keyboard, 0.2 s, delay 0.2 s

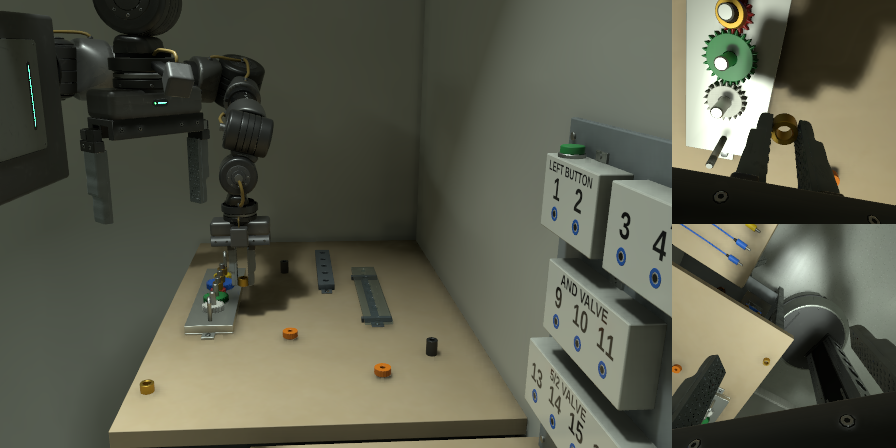R -198 161 671, 0 100 0, -64 0 -77, 110. L -181 436 1170, 1 100 0, 100 -1 6, 21. Base. Camera 517, 0 27 96, 100 0 0

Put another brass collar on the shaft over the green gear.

L> a13 f7 w7 x21
